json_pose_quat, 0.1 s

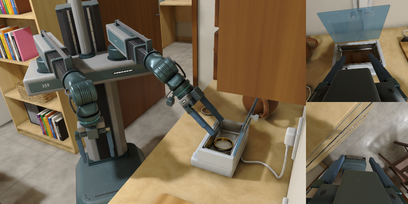R 636 -20 44, 0 0 -100, 0 -100 0, 80. L 707 367 116, 50 51 -70, 71 -70 -1, 74. Camera 1373 26 625, -85 18 -49, 25 96 -9
{"right": {"position": [0.636, -0.020, 0.044], "rotation": [0.002, -1.000, 0.000, 0.000], "gripper": 0.080}, "left": {"position": [0.707, 0.367, 0.116], "rotation": [0.153, -0.850, -0.356, -0.358], "gripper": 0.074}}

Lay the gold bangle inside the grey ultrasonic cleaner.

{"right": {"position": [0.636, -0.020, 0.043]}, "left": {"position": [0.674, 0.334, 0.125], "rotation": [0.163, -0.839, -0.352, -0.383], "gripper": 0.080}}
